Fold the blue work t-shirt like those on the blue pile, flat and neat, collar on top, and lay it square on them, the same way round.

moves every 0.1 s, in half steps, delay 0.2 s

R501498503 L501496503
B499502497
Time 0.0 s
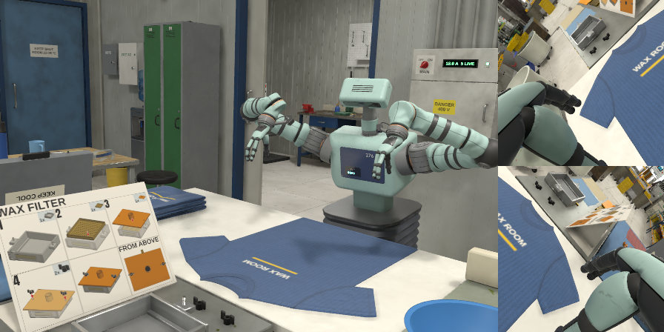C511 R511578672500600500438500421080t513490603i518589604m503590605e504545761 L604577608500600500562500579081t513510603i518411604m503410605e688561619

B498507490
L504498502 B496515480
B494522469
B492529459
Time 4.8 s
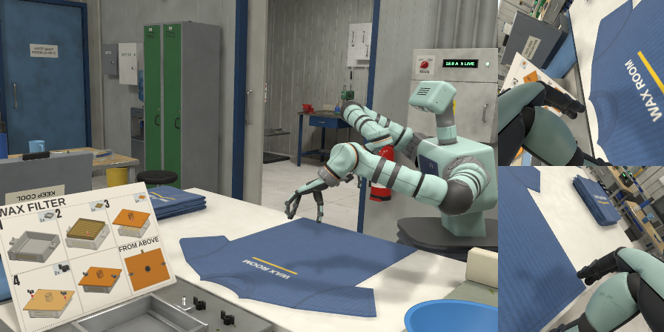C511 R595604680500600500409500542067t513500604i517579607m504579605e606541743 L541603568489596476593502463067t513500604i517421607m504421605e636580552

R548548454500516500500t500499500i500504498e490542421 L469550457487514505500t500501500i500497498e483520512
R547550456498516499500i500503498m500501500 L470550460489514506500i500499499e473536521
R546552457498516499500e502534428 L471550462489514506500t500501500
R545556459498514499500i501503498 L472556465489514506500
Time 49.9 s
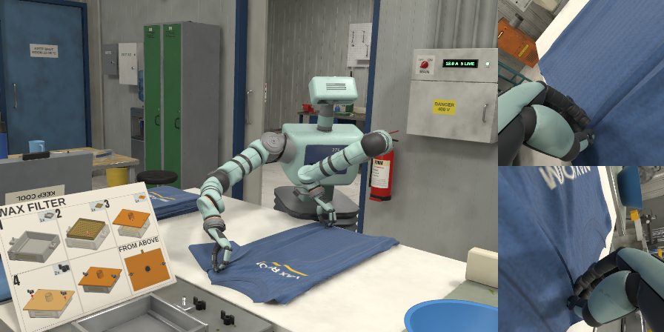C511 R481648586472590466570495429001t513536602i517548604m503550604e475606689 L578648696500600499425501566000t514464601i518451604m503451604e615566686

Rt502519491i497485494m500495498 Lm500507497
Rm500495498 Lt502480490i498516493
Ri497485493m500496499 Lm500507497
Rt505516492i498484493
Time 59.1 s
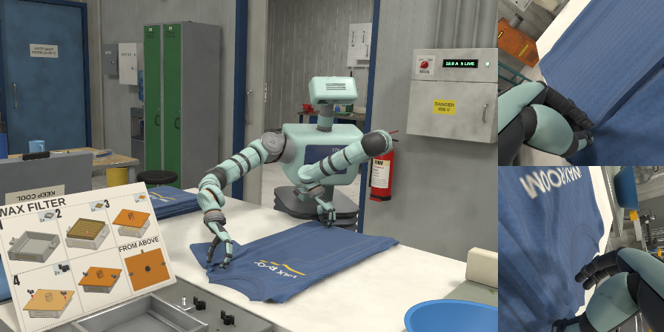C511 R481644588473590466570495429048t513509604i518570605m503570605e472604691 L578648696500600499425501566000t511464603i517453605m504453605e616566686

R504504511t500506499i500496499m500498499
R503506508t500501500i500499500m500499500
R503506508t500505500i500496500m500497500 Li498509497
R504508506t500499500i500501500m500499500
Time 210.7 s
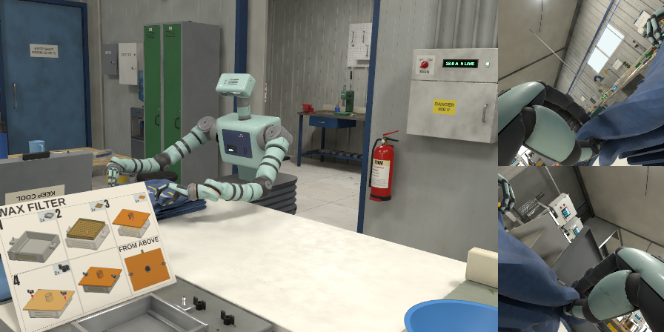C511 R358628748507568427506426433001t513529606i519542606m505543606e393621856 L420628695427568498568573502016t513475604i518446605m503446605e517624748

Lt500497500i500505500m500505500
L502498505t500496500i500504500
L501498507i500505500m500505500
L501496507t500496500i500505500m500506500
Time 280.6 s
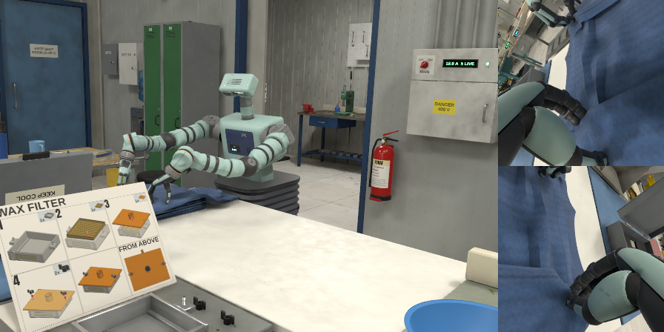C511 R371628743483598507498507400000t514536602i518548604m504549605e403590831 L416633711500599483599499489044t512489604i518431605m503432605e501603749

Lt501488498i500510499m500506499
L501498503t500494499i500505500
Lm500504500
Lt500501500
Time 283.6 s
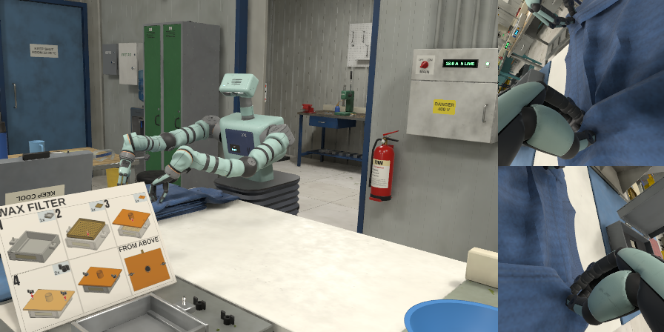C511 R371628743483598507498507400000t514536602i518548604m504549605e403590831 L415633712500599483599498489000t513465603i518452605m504451604e501603749

L497488507t501486494i499511496
L496486509
L496484509
L494484508
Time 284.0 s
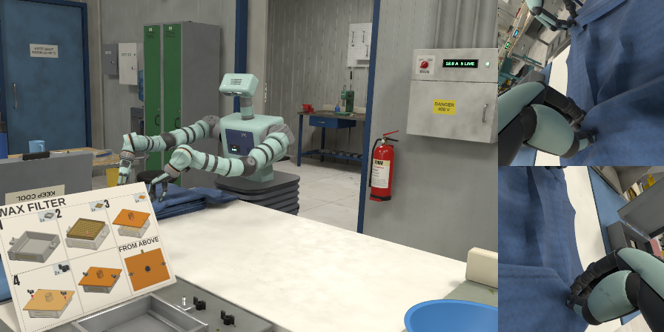C511 R371628743483598507498507400000t514536602i518548604m504549605e403590831 L414631713500599483599498489000t513465603i517452605m504451604e500602750

L496486509
L498488508
L499490506
hold
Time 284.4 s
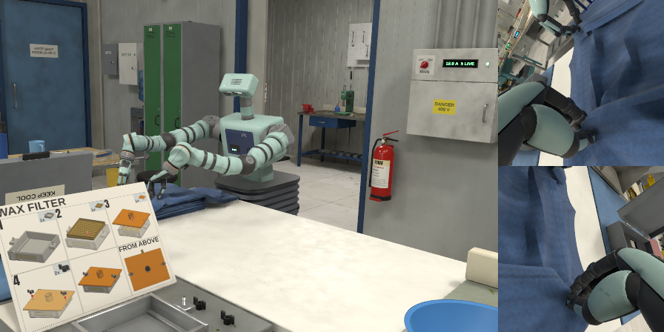C511 R371628743483598507498507400000t514536602i518548604m504549605e403590831 L413629714500599483599498489000t513465603i517452605m504451604e499601750

hold
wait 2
R505494504 L499494502
R506494501497500501500 L497494503
R507494499497500503500 L493492506
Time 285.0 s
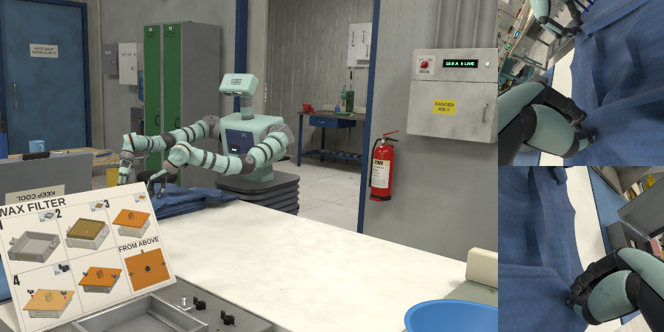C511 R371628743483598507498507400000t514536602i518548604m504549605e403590831 L413629714500599483599498489000t513465603i517452605m504451604e499600750

R508494497495500502500 L489492506
R509494495495500502500 L489494506
R509496495495500502500 L489496506497500501500
R510496493494500504500 L489496504
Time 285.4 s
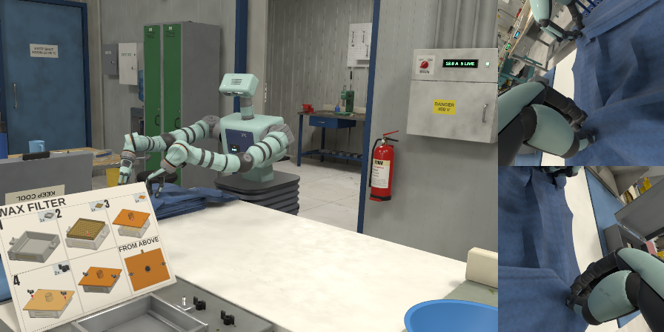C511 R372628741481598504498504400000t514536602i518548604m504549605e403591832 L410628714500599483599498489000t513465603i517452605m504451604e497598751

R510498493 L491496505
R510500493497500501500 L490498507
R508500493 L489500504
R508502493 L491502505
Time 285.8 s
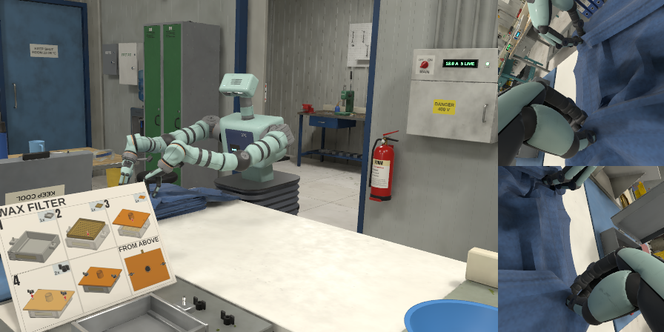C511 R373628739480598501497501400000t514536602i518548604m504549605e404592832 L407628715500598482599498489000t513465603i517452605m504451604e494597752

R508504493 L493506506
R507504494 L494504504
R505502498 L497500503
R504500502 L500498504
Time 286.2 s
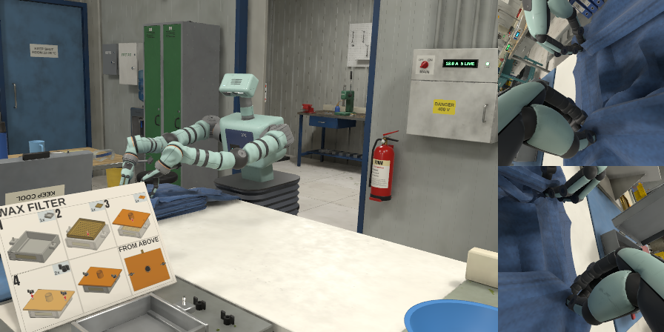C511 R375629736480598501498500400000t514536602i518548604m504549605e406590829 L405630715500598482599498489000t513465603i517452605m504451604e491595754

hold
hold
hold
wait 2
R505496509 L506498505
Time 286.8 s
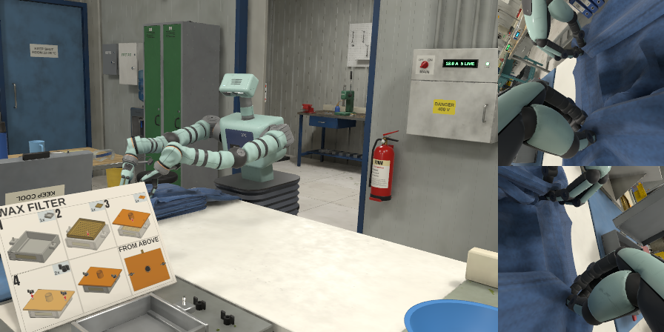C511 R375630736479598501498500400000t514536602i518548604m504549605e408589827 L404630715500598482599498489000t513465603i517452605m504451604e490594755

hold
hold
L503494503
hold
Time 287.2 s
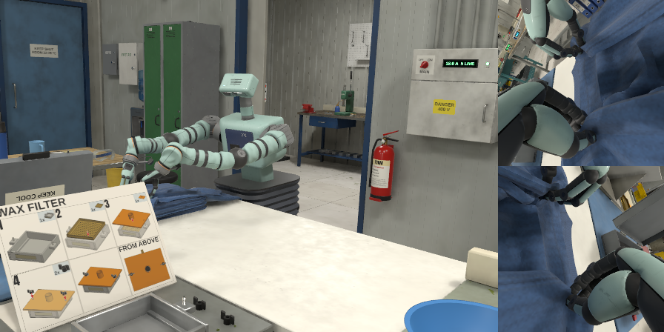C511 R375630736480598500498500400000t514536602i518548604m504549605e407590828 L404630715500598482599498489000t513465603i517452605m504451604e491595755

hold
L505496503
L509496500
R505498504 L511496496
R505500504 L511498494
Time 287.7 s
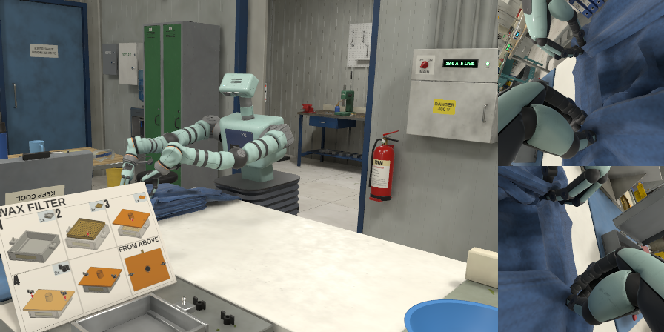C511 R375630736480598501498500400000t514536602i518548604m504549605e407590828 L405630715500598482599498489000t513465603i517452605m504451604e491595754

R503500503 L513498495
R504500502 L512498497503500499500
L512498497
R505498504 L512500497500500500500
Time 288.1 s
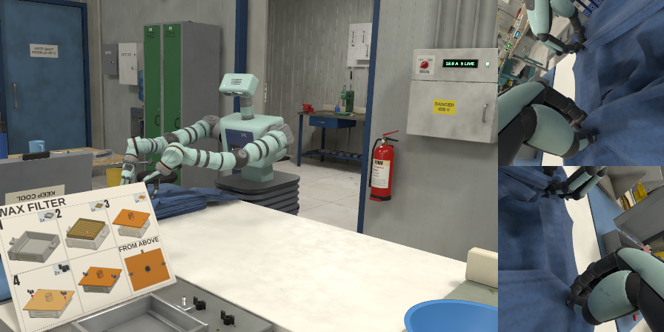C511 R375631736480598501498500400000t514536602i518548604m504549605e408590827 L407630713500598482599498489000t513465603i517452605m504451604e492595753

R505500504 L512502497
R505500504499500502500 L512504499
L512504499
R502498505
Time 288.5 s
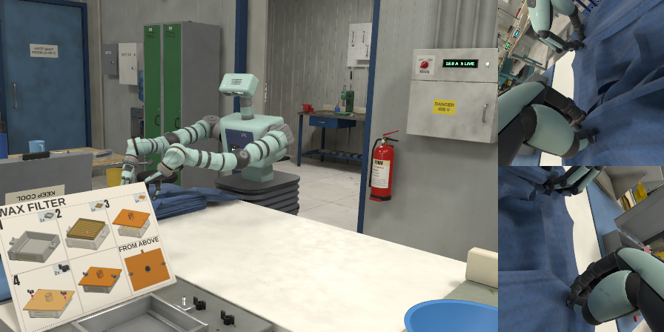C511 R375631735480598501498500400000t514536602i518548604m504549605e409590827 L408631712500599483599498489000t513465603i517452605m504451604e493595753

R502494505t500506498i499494498m500497499 L505496503t501491497i500508497m500503499
R504492506t499497501i500501500m500501500 L505492503t500501500i500501499m500499500
R504490506t499488502i500507501m500506500 L503490503t500511501i500493500m500493501
R504490506t499489502i500505501m500504500 L503488503t499508501i500496500m500498500
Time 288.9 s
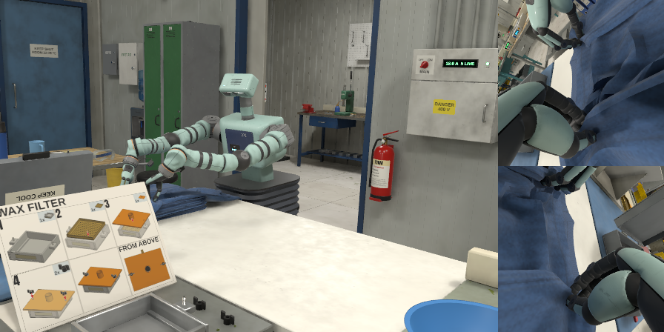C511 R375631735479598500498500400000t514536602i517548604m504549605e409590827 L409632711500599483599498489000t513465603i518452605m504451605e494596752

R504490506t499486502i500509501m500508501 L503488503t499512501i500491500m500494500
R504488506t499495501i500503501m500503501 L505488504t500505500i500497500m500498500
R505482509t500493500i500507500m500507500 L506484507t500508500i500493500m500493500
R505478513t500494500i500506500m500506500 L507478508t500508500i500493500m500492500
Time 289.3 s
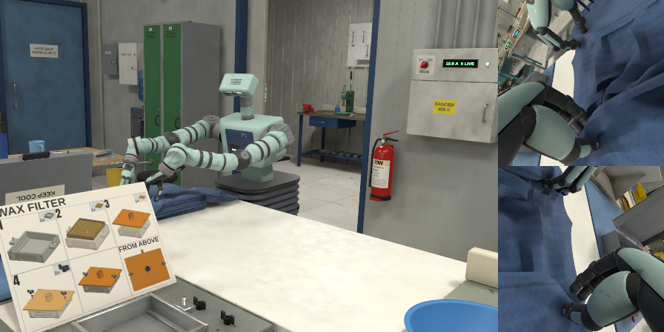C511 R375630735479598500498500400017t513525604i518554605m504554605e409589827 L409630711500598483599498489014t513474604i518447605m504447605e494596752

R506470516 L512468508
R506460520i500503500 L516460509
R508456526501500498500 L519454511500498500500
R507456532499502497500 L524454511502494501500
